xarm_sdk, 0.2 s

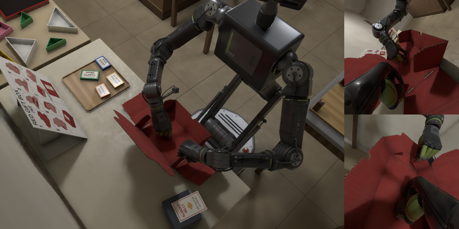R 460 -40 -5, 2 2 -100, 26 97 2, 9, tips 17 30 103, 18 65 104, 6 43 70, -10 41 62, -21 39 56. L 489 121 49, 26 -18 -95, 4 98 -17, 0, tips 14 -37 105, 19 -51 109, 7 -45 63, -10 -41 57, -22 -41 51. Base. Camera 881 418 1171, -37 -37 -85, -76 65 5
right.set_servo_cartesian([460.4, -39.7, -5.0, 178.9, 0.7, 164.9])
right.set_gripper_position(79)
right.move_thumb(17.0, 30.2, 102.7)
right.move_index(18.0, 64.9, 104.1)
right.move_middle(6.2, 43.5, 69.9)
right.move_ring(-10.3, 41.1, 62.1)
right.move_little(-21.3, 39.5, 56.3)
left.set_servo_cartesian([488.9, 120.6, 49.3, -169.7, 15.5, -179.4])
left.set_gripper_position(0)
left.move_thumb(13.7, -37.1, 105.2)
left.move_index(19.1, -50.5, 109.0)
left.move_middle(6.8, -45.5, 63.5)
left.move_ring(-9.6, -41.0, 56.8)
left.move_little(-21.5, -41.0, 51.3)
base.move(0.0, 0.0, 0.0)

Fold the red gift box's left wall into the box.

right.set_servo_cartesian([457.3, -43.8, -22.4, 180.2, 0.2, 165.1])
right.set_gripper_position(111)
right.move_thumb(17.0, 28.0, 106.2)
right.move_index(16.9, 66.2, 107.5)
right.move_middle(6.2, 43.5, 69.8)
right.move_ring(-10.5, 41.2, 62.0)
right.move_little(-20.9, 39.4, 56.1)
left.set_servo_cartesian([488.4, 120.1, 42.8, -169.8, 14.4, -179.7])
left.move_thumb(20.3, -56.5, 93.9)
left.move_index(24.2, -31.5, 91.8)
left.move_middle(6.8, -44.3, 63.2)
left.move_ring(-10.5, -41.7, 56.2)
left.move_little(-21.2, -41.0, 51.0)
base.move(0.0, -0.1, 0.0)
